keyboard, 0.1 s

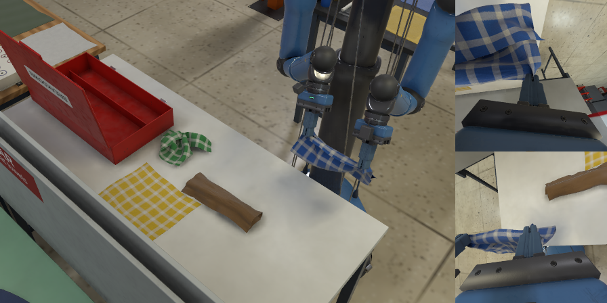R 272 1009 1057, -14 85 -51, -76 23 60, 2. L 418 1009 927, -15 85 -50, 68 -28 -68, 2. Base. Camera 1305, 2 72 69, 100 -3 0

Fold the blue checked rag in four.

R> d11 w2 x2 L> d10 f1 w3 x2
